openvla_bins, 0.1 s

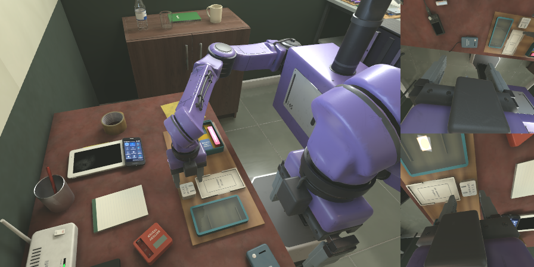R -35 132 677, 1 70 71, -95 22 -20, 56. L 143 136 350, -1 71 71, -23 -69 69, 94. Base. Camera 643, 1 -71 -71

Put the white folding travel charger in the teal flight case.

128 128 128 128 127 128 152 128 128 128 128 128 128 255 128 128 128
